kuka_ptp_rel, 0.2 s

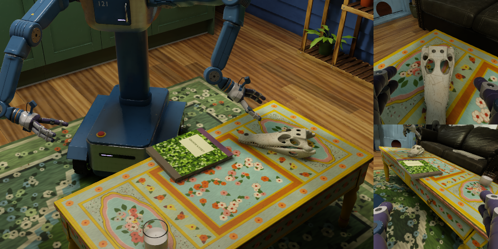R joints 82 11 41 74 -85 -67, 621 -111 150, 2 96 -28, 96 5 26, 126, tips 0 -75 146, 12 74 147, -12 74 147. L joints 126 66 108 39 76 60, 376 650 174, 3 83 -55, 100 -6 -3, 115, tips 0 67 145, 12 -66 147, -12 -66 147. Torso joints 477. Camera 1998 588 1181, -82 -12 -56, -15 99 1

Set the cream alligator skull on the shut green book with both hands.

R: PTP_REL {A1 0.42, A2 -0.03, A3 0.62, A4 -0.02, A5 0.14, A6 -0.19}
L: PTP_REL {A1 0.20, A2 0.22, A3 -0.03, A4 -0.09, A5 0.07, A6 -0.26}
L: GRIP(115.6)
SET_torso({t1 -17.5})
